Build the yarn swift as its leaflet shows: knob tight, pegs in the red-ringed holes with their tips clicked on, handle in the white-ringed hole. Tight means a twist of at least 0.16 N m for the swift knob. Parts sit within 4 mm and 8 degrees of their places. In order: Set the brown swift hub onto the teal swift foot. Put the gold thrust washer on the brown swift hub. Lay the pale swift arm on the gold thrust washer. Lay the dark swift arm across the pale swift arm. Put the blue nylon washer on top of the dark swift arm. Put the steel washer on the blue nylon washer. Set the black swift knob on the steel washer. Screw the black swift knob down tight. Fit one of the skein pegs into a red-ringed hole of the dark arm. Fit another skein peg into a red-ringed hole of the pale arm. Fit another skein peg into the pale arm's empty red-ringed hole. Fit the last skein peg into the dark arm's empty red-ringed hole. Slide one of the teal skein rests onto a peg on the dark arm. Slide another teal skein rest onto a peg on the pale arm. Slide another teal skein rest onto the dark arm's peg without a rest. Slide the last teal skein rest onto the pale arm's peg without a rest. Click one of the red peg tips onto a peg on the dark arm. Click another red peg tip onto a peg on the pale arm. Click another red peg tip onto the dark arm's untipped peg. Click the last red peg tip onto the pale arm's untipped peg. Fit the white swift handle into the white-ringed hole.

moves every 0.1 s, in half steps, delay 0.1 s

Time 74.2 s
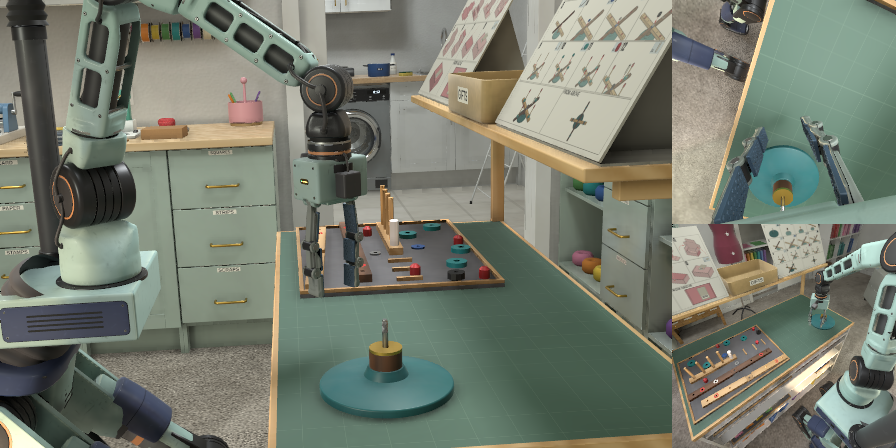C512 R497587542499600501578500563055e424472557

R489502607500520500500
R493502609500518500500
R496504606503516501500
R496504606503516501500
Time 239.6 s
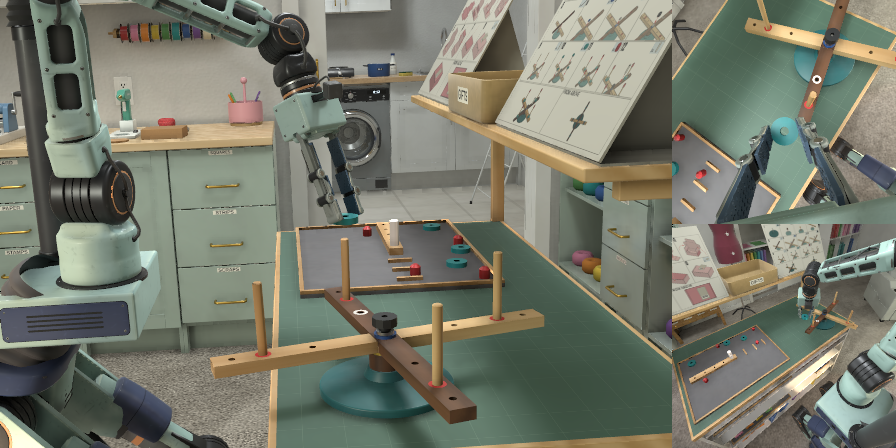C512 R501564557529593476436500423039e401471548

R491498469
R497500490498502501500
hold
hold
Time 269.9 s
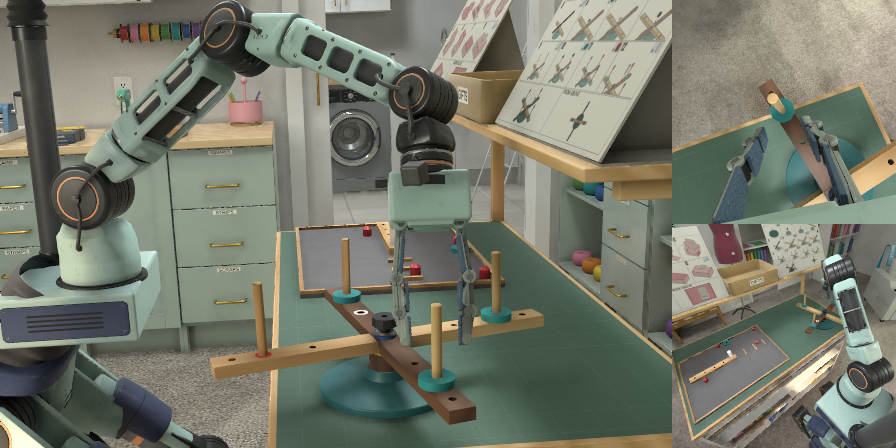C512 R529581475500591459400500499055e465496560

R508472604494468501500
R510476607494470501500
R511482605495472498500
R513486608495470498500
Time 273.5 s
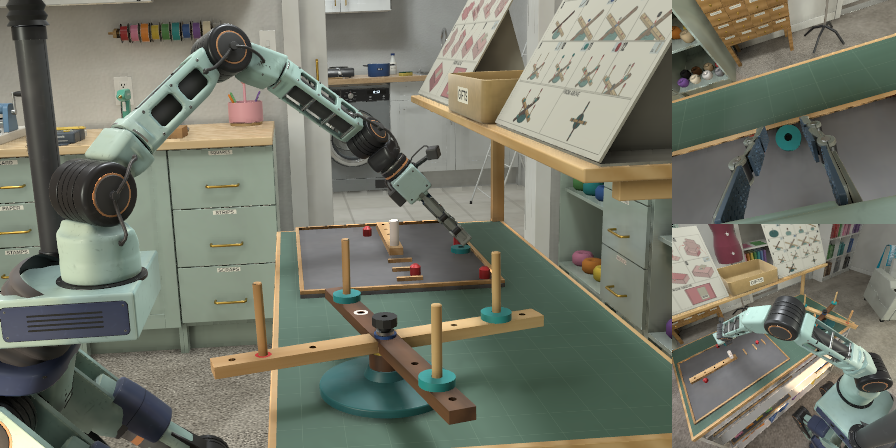C512 R562602665567574504505500400052e449504629

R498512496
R497522495
R498524496
R500520500
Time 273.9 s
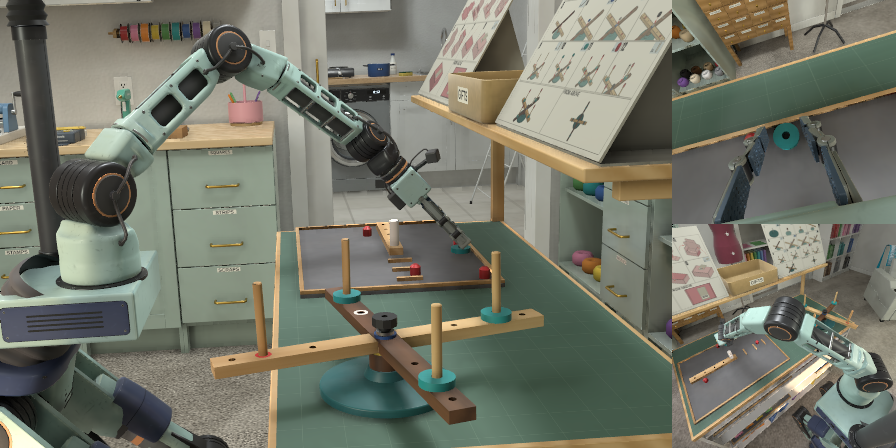C512 R562604664567574504505501400052e449505629

hold
hold
R500500500
R500500500500500500476
hold
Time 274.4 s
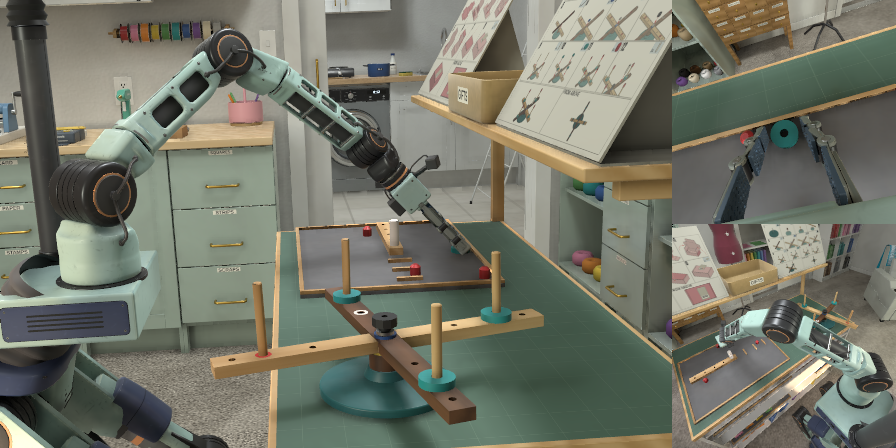C512 R562607664567574504505501400052e449506631

hold
hold
hold
hold
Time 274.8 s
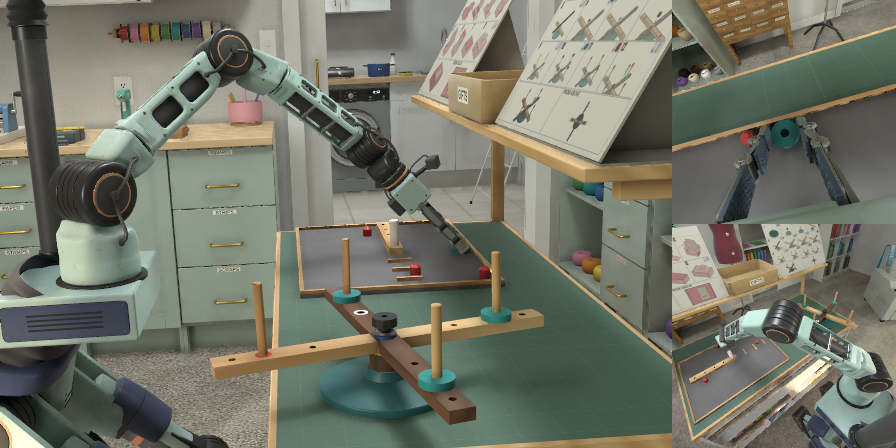C512 R562607664567574504505500400041e449506631

hold
hold
R495482489499502498500
R488462477499506498500
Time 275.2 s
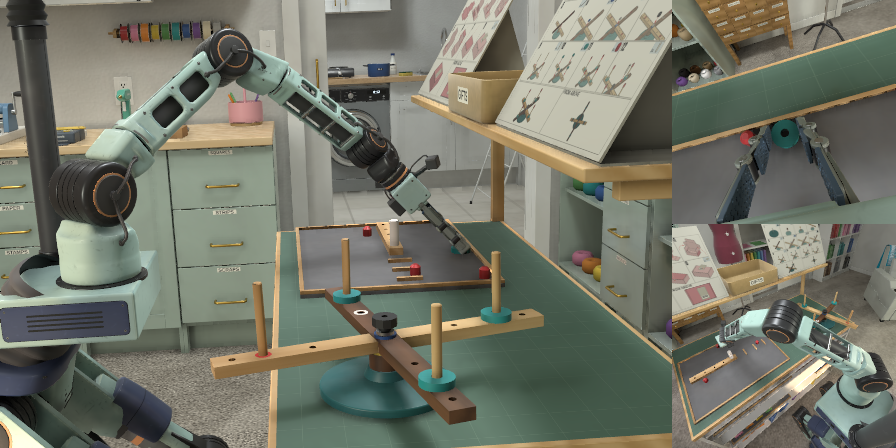C512 R561607664567574504505500400040e449506631

R475446450500516500500
R463446422500524500500
R454450409500528500500
R454456405498530501500
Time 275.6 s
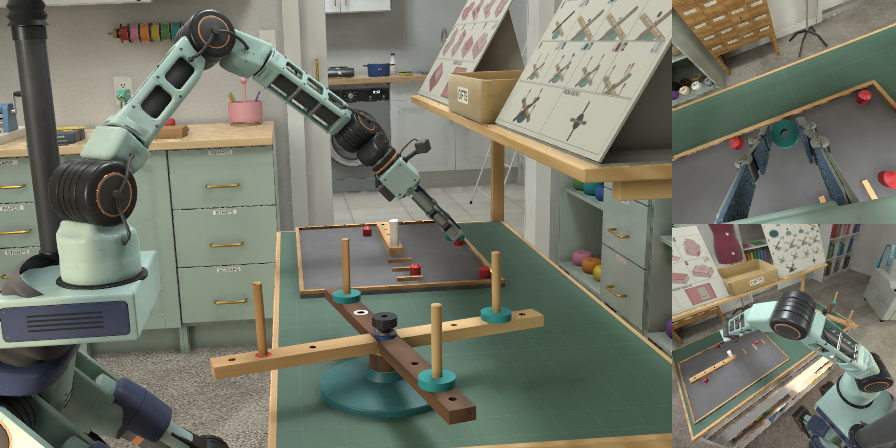C512 R554594649568573494490501401040e439495627

R454460405498530501500e450464490
R454462405498530501500
R452462401497532499500
R452462401497532499500
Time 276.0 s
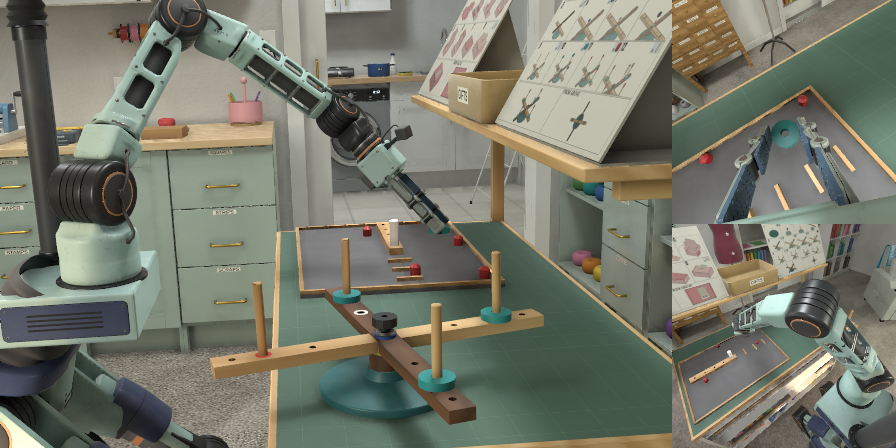C512 R545587631565574481471501404040e431489625

R452460406498530501500
R454458405498530501500
R453458403497530499500e466474473
R454458405497530499500e466476473
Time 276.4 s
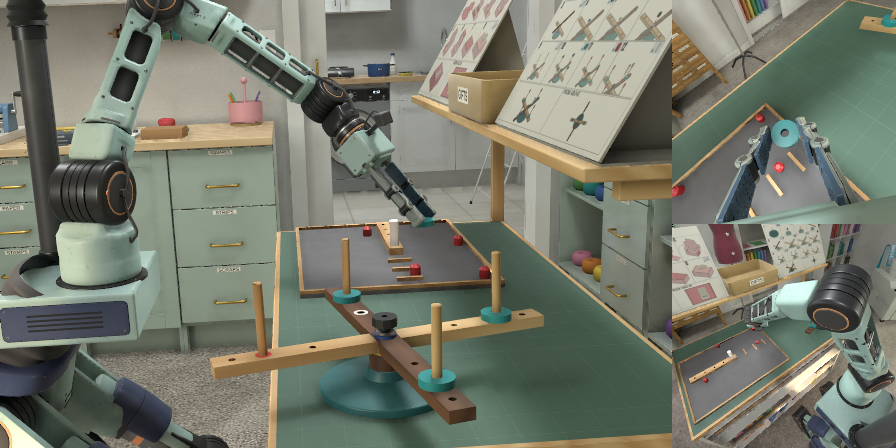C512 R534577608559573465449501414040e420480617

R454456405497532499500e469476466
R454456405498530501500e473476460
R454458405498530501500
R453458403497530499500
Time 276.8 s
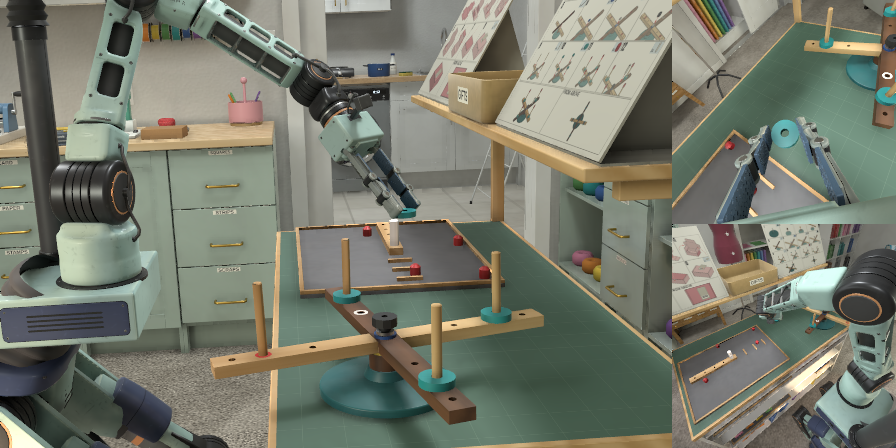C512 R524568587550573453431500427040e414474607

R451462404497532499500
R451464404497532499500
R452468401498530501500
R450474402500530500500e488486446
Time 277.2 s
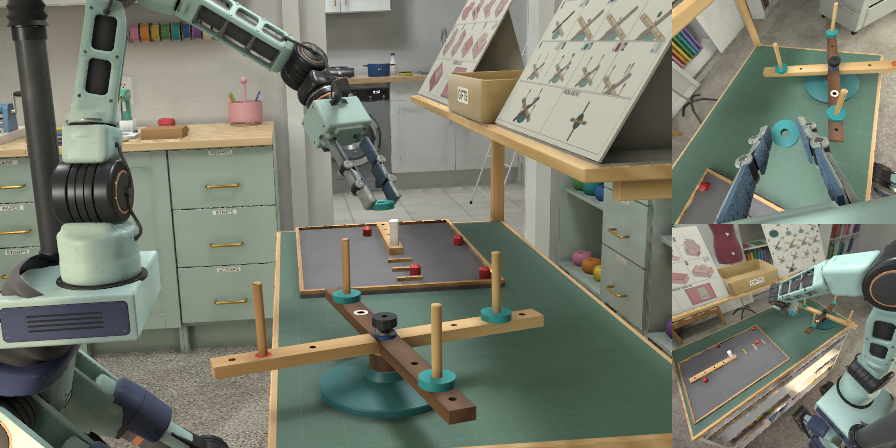C512 R514560566538572443417500444040e410469594

R449480400500532500500e491488446
R449484400498532501500
R447492397498532501500
R448496398500532500500
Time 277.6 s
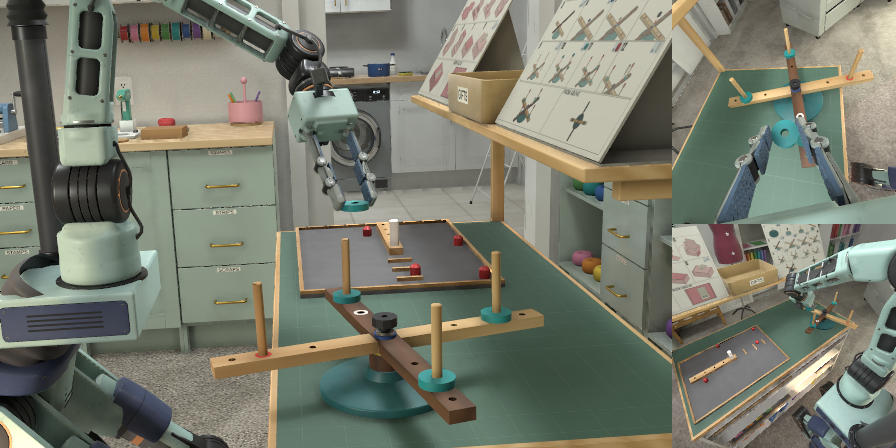C512 R503557544524573436406500465040e408467580

R448500398500532500500e498500434
R446506399500532500500e496500479
R447510401500530500500e506500533
R450514402500530500500e522502570
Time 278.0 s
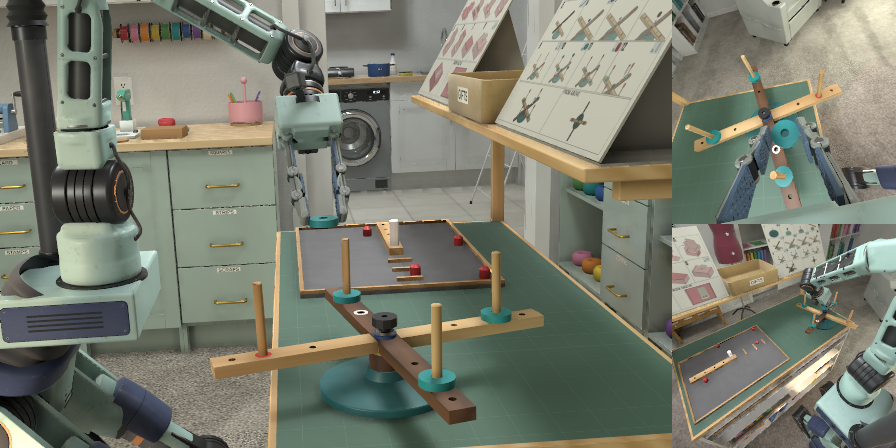C512 R493558525510573433401500485040e408467571

R451520404501530502500e544510581
R452526406501528502500e561516567
R464522426500522500500e556514539
R473516447500516500500e543510518
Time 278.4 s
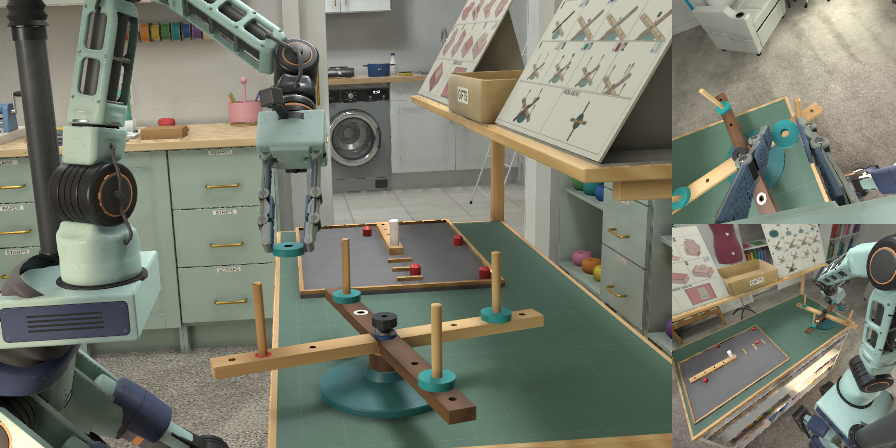C512 R483563504495574433400499507040e416469585

R486508473e522506507
hold
R501500502499500498500
hold
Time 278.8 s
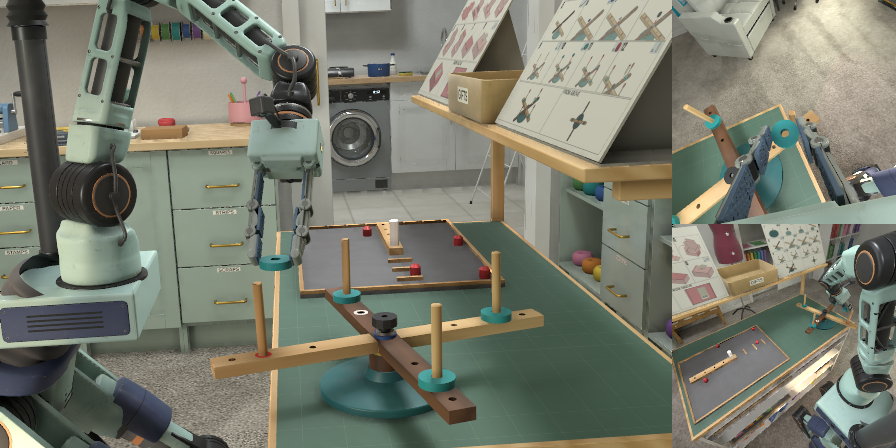C512 R481564499492574433401499512040e422470588

R500500500
R498500496
R494500488
R486502478
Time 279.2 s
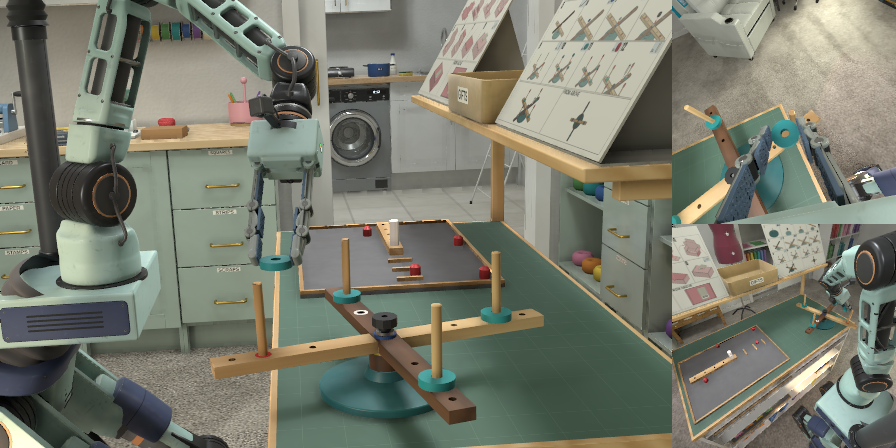C512 R481564499492574433401500512040e422470588

R484502472
R484502472
R484502472
R485502474
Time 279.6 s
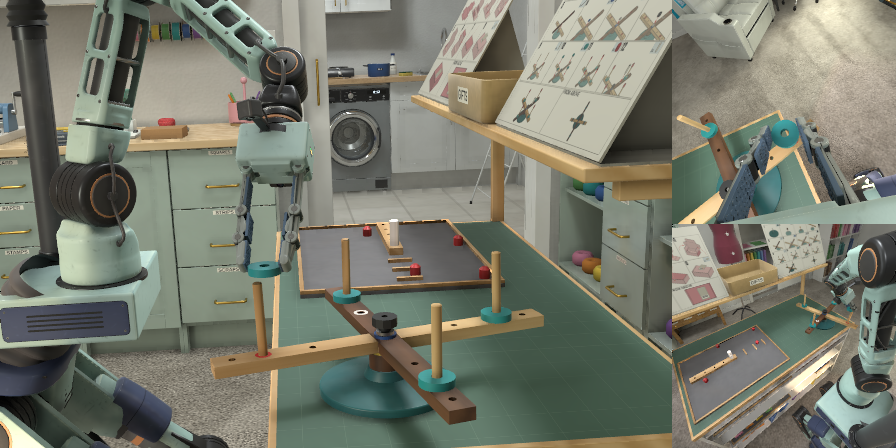C512 R477565492492574433401500512040e421470585

R490502485
R497504495
R500510500
R500514500
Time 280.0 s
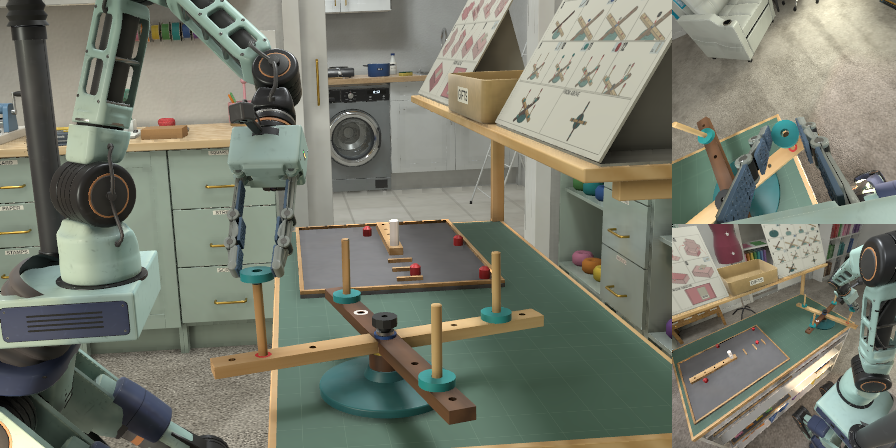C512 R476566490492574433401500512040e422470585

R500518500
R500520500
R500518500
R501514502
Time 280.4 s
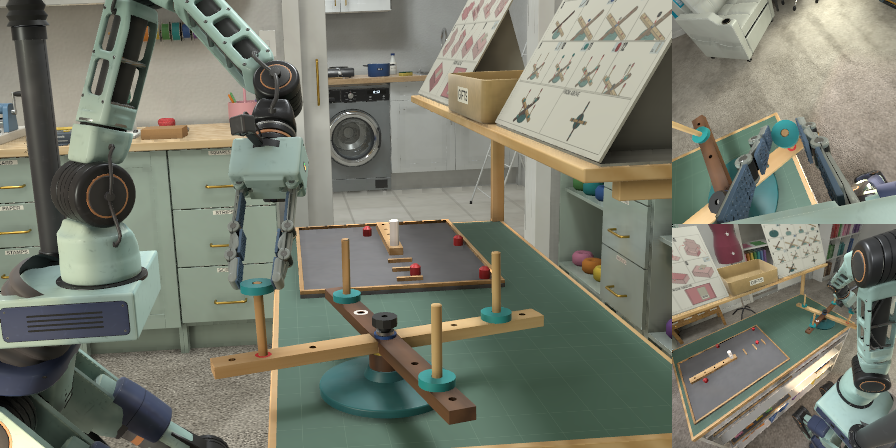C512 R475570490492574433401500512040e425471586

hold
hold
R500500500
hold
R500504500
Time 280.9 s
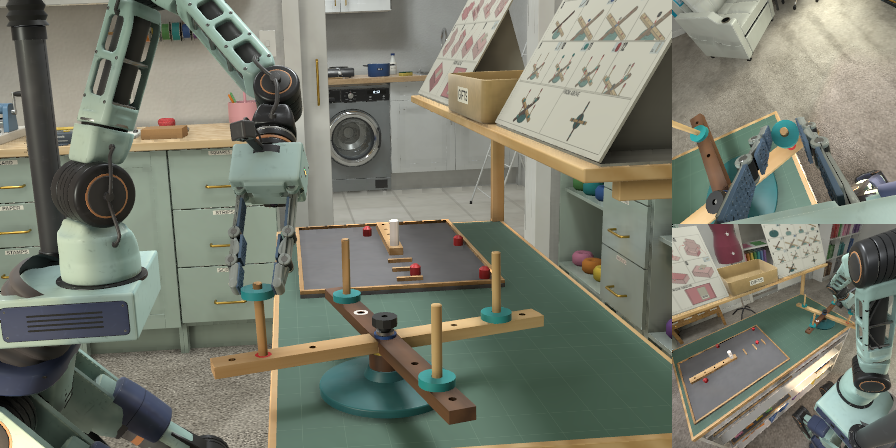C512 R475571490492574433401500512040e427472587

R502524499
R502546499
R502554499
R502552499
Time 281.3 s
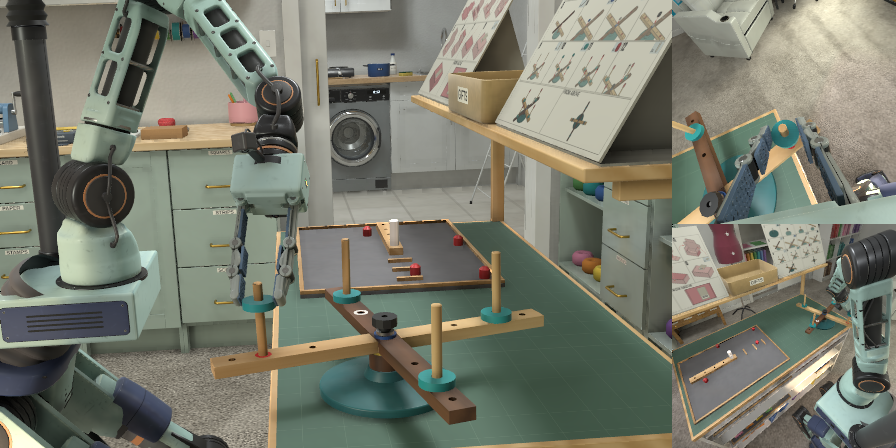C512 R476576490492574433401500512040e432474589

R502548499
R500542500
R500536500e533520508
R501530502e528516506
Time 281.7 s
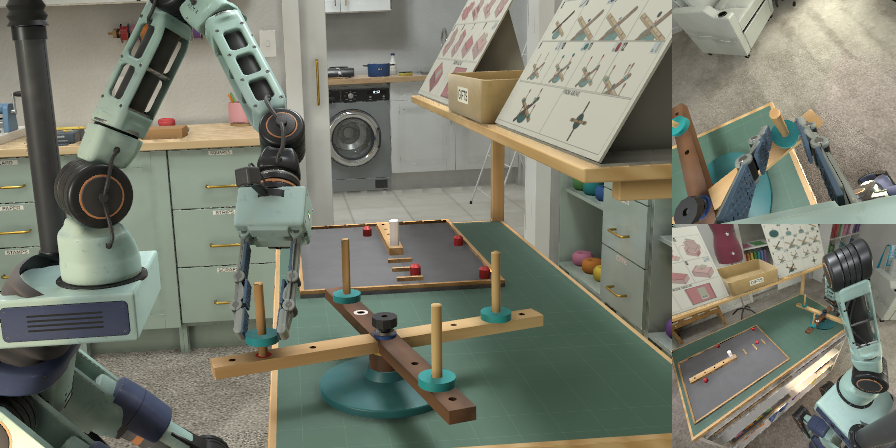C512 R476586489492574433401500512040e442479591

R498516501e514508502
Re504502498
R500500500
R500500500501500502500
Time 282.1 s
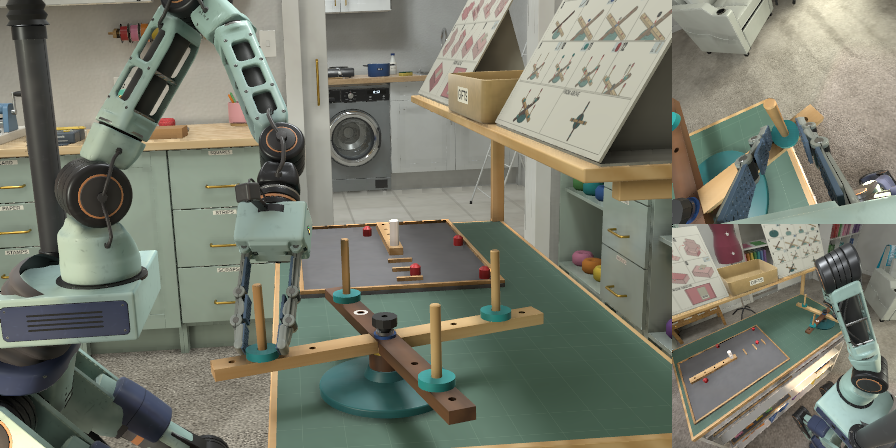C512 R476590490492574433401500512040e445481592

hold
hold
R500500500500500500515
hold
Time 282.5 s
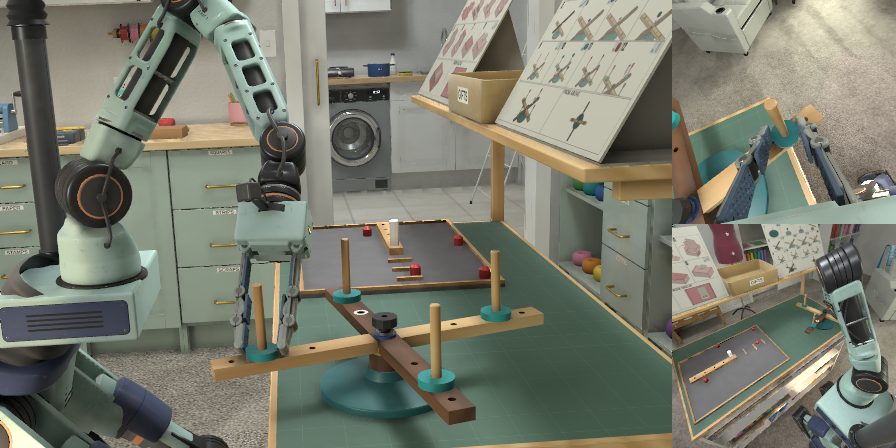C512 R476590490492574433401500512040e445481591

hold
hold
R501498502
R506484508502504499500
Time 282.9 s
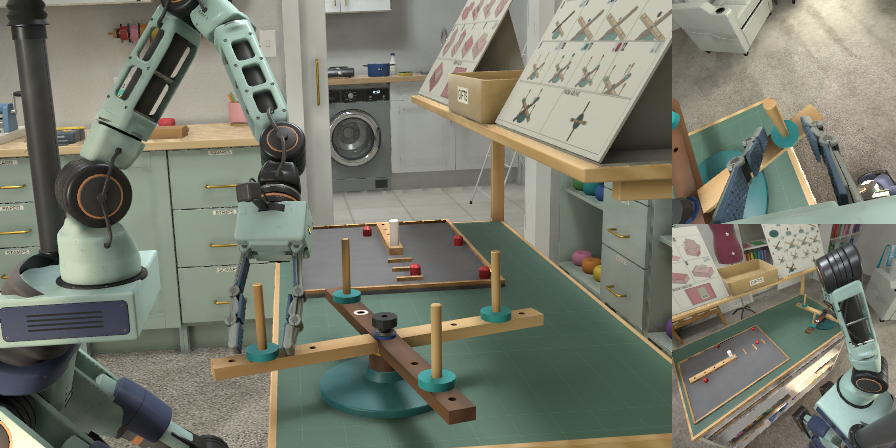C512 R476590490492574433401500512055e445481591

R513470520504508498500
R527464549506518499500
R541464576511526499497e482494509
R550472593514526497500e492500511
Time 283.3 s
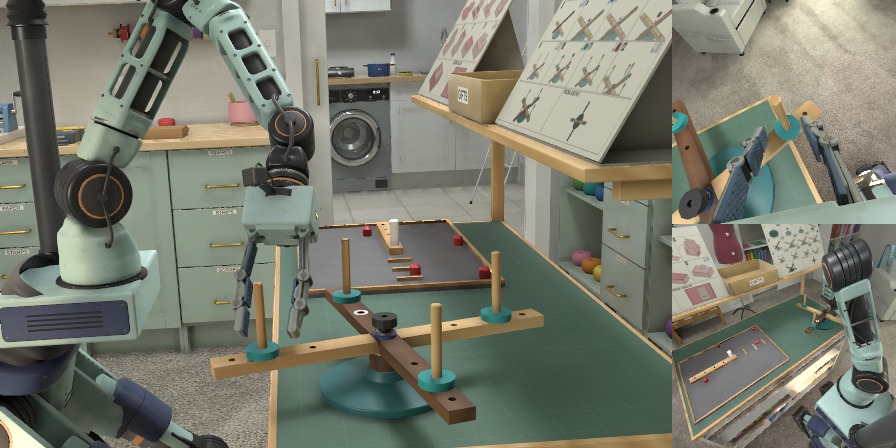C512 R480584497486576437402500522055e440478591

R551480595518524495495e498502510
R554486598519520493500
R554492596519514493497
R552494597519510493500
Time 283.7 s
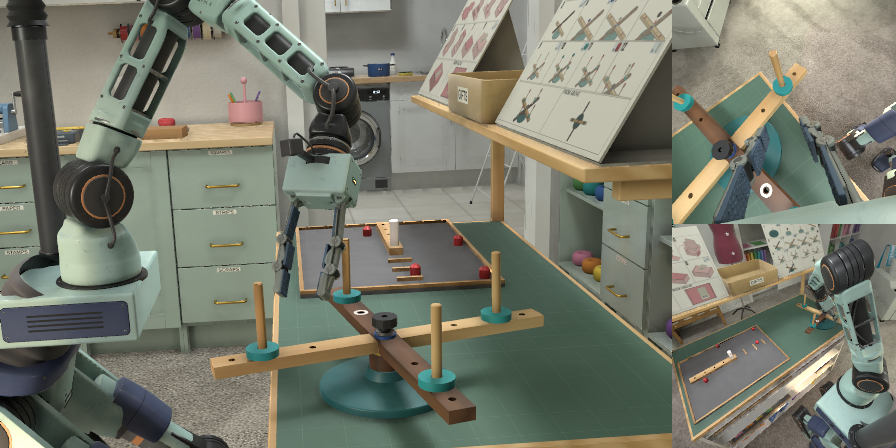C512 R491580518480584450407500537048e439478593

R553498599521506492497
R553502599521504492500
R551504600521500492500
R550508598519498493500
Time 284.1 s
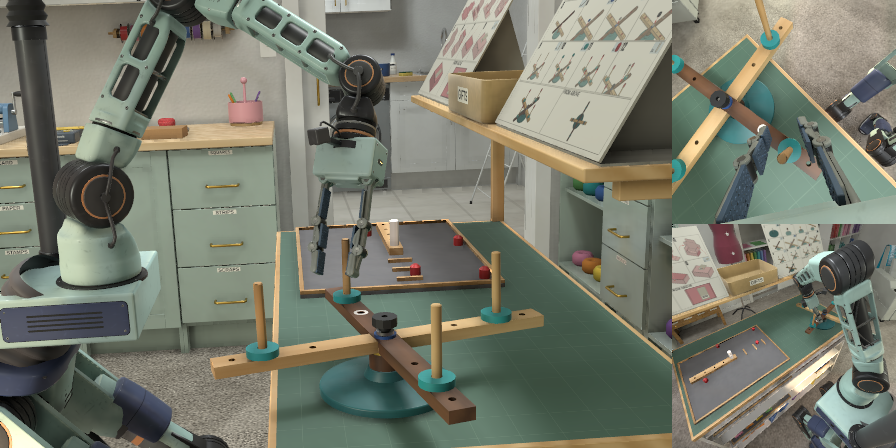C512 R502579539483591463409500540044e439478594

R549512601519498493496e508508516
R546518600519496493500e510510520
R545520596516494492500
R545522596514494493500
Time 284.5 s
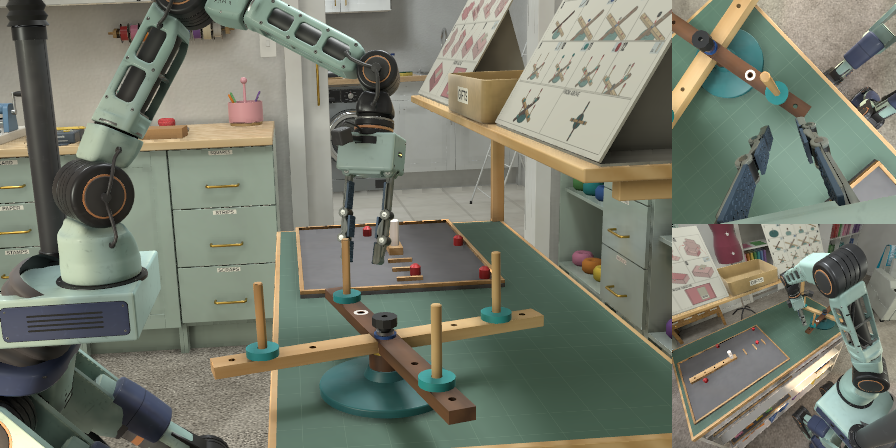C512 R511582561489596475408499538040e441480598

R542526600515492495500
R542528600513492495500
R538528597513492495497
R538530600513492495500e518522527
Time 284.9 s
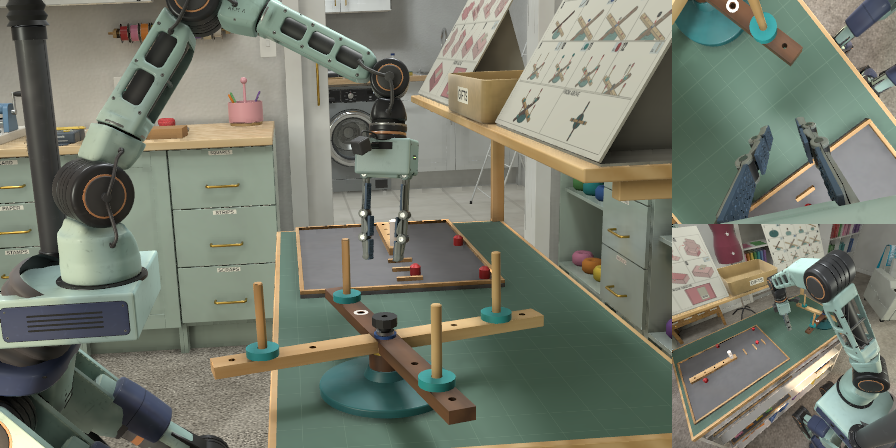C512 R520587583493598484406499533040e446484602

R537530598512492494500e519524528
R538530602511490495500e523528527
R538530597512490496500e523530524
R537528598513492495500e525530523
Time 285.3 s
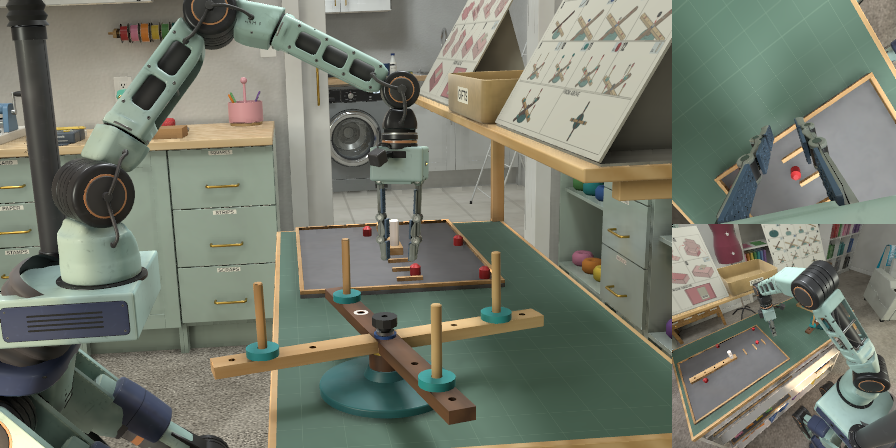C512 R527593602497599490404499527037e449489607

R535526595513492495500e524530521
R528520578510494497500
R519514555508496498500
R509506527
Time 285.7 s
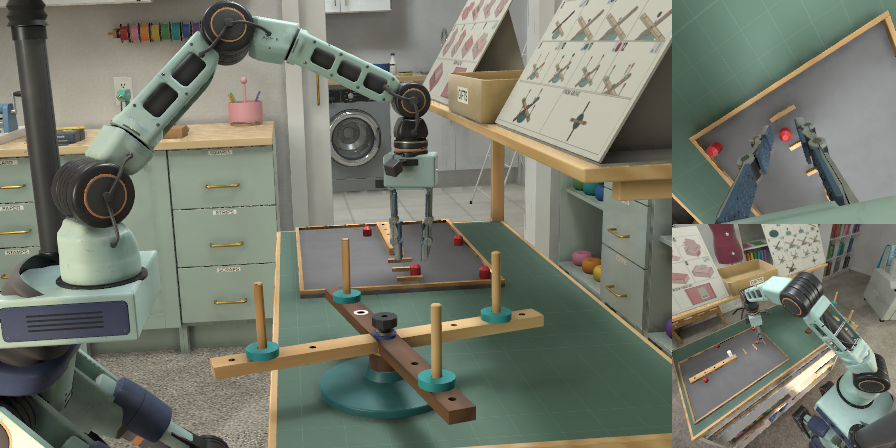C512 R534599622498600498402499522037e455496612

hold
hold
hold
R500500500
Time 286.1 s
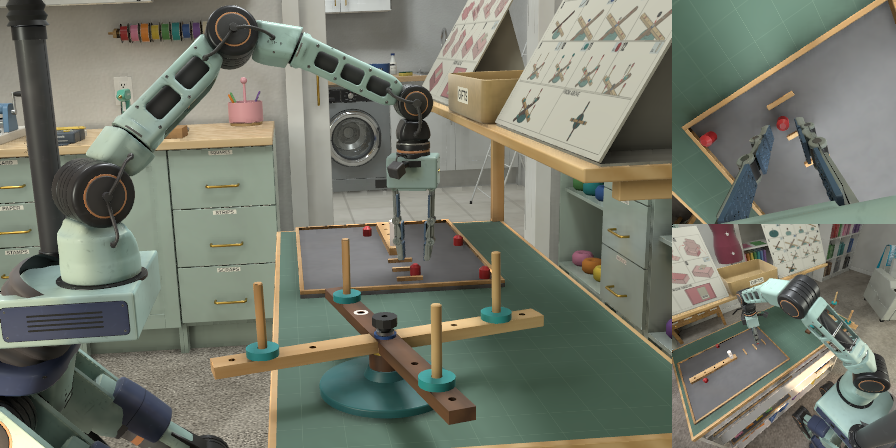C512 R535599625499600500402499521037e455497613

R500502500
R500512500
R502524499
R502528499
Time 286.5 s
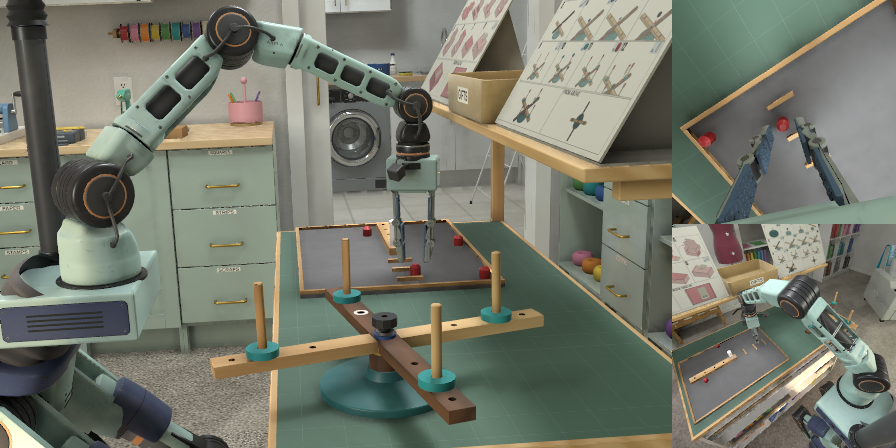C512 R535601625499600500402499521037e456497613

R500524500
R500520500
R500516500
hold
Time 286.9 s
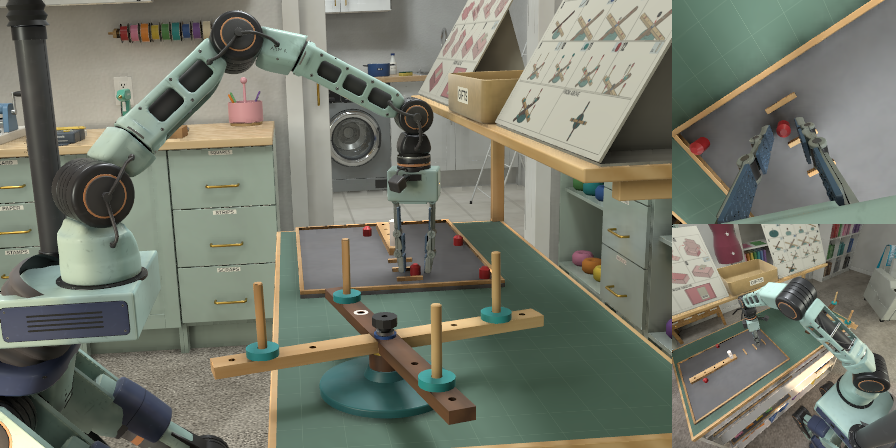C512 R536606625499600500402499521037e457500614

R500502500
R500500500500500500472
hold
hold
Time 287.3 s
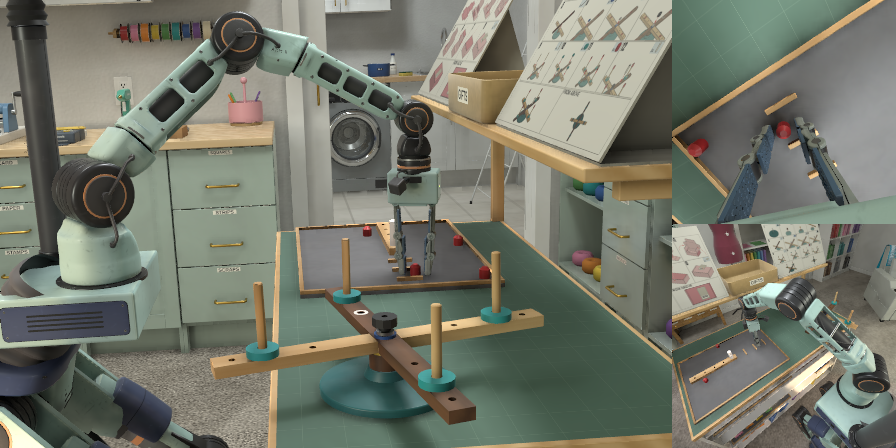C512 R535607625499600500402499521031e458500614

hold
hold
hold
hold
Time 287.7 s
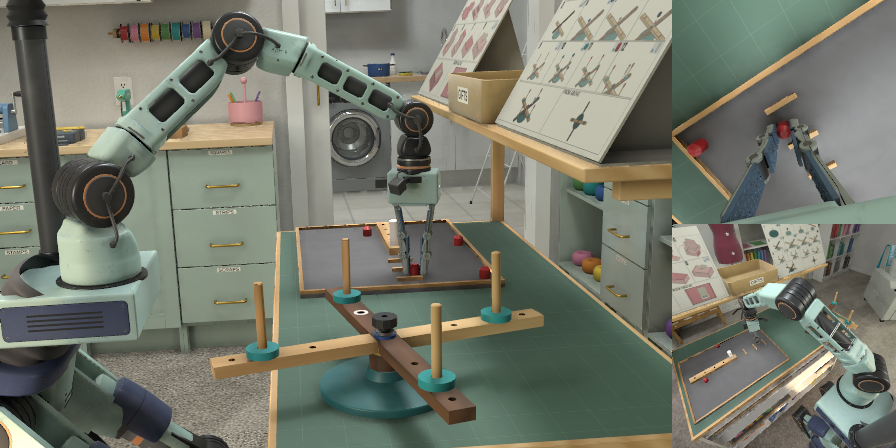C512 R535607625499600500402499521020e458500614

hold
R496484493
R493466481
R483448457
R472444436
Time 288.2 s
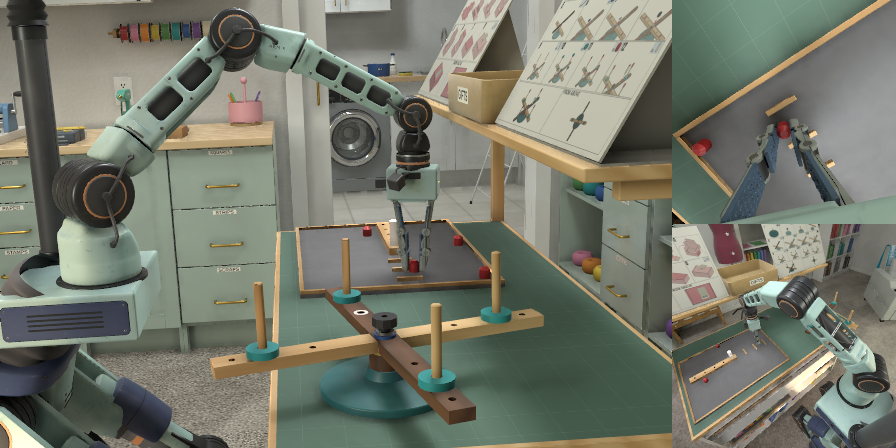C512 R534602622500600500402499521020e454495611

R465446423e462452465
R464452417
R464456415
R463458414
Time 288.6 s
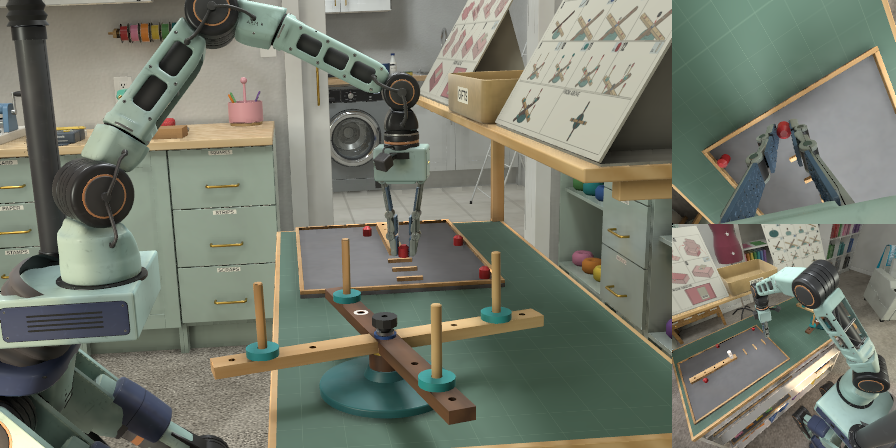C512 R528592608500600501402500521020e448487604

R463460414
R464460413
R464462413
R463462414
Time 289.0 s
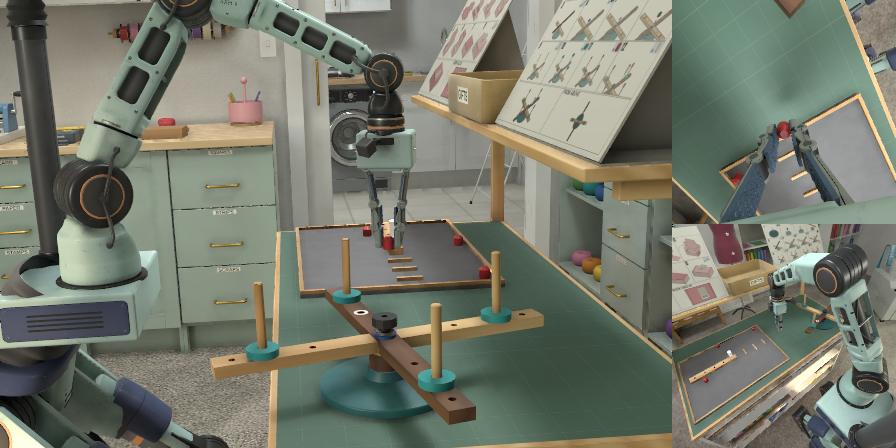C512 R520583589500600501402500521020e440479594

R463462414e467478470
R462462412e467480470
R463464414e468484469
R463462411e471486470
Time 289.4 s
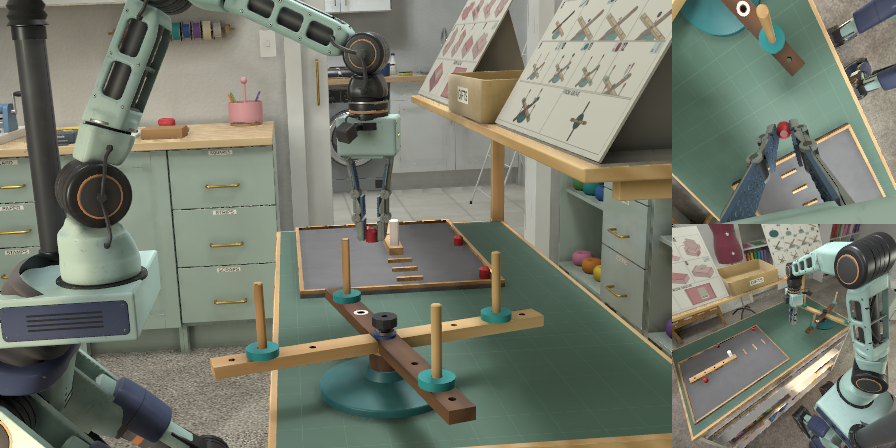C512 R512574567500600501402500521020e431473584

R463462414
R464464417
R471474434
R481482454
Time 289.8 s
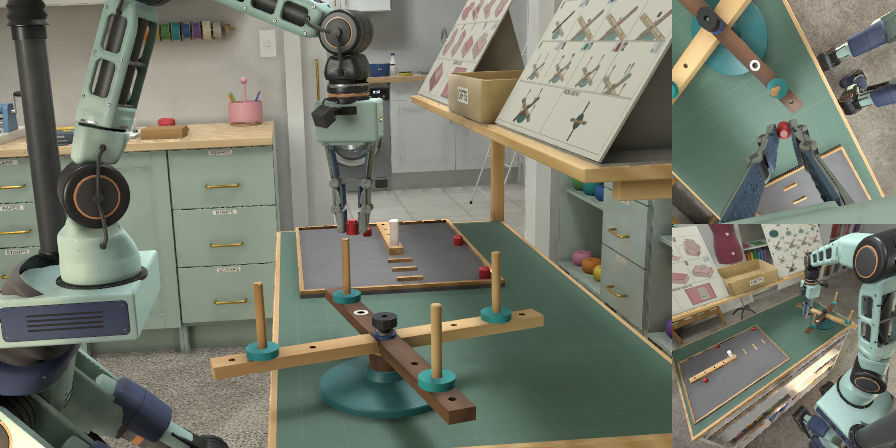C512 R504566549500600501402500521020e426471579

R492490479
R499496494
R500500500
hold
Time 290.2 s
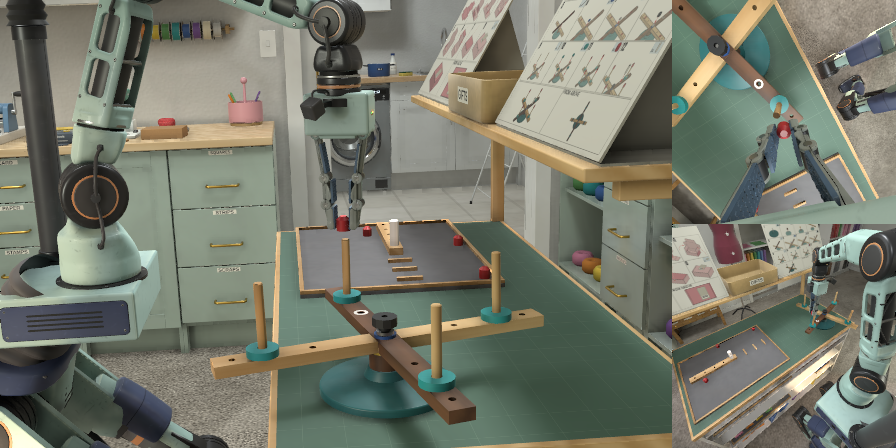C512 R502564545499600501402499521020e425470578

R500500500
R502502490
R503502479
R502502474
R502504477
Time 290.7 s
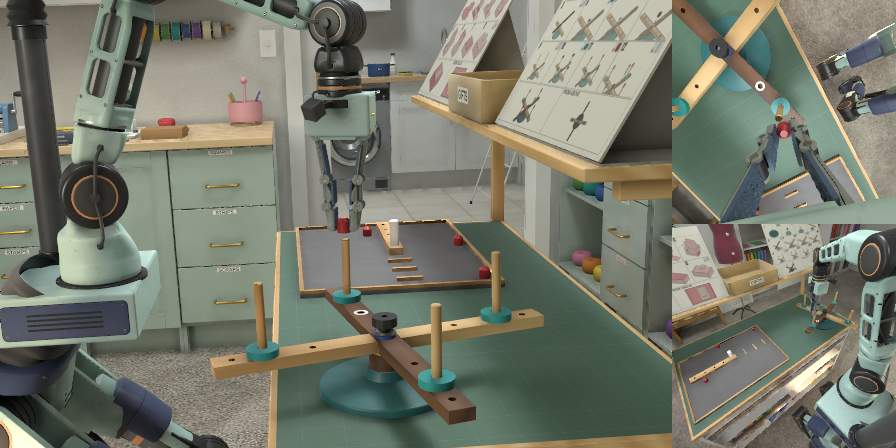C512 R503564542499600501402499521020e427471577

R500504487
R499504494
R500508500
R500514500
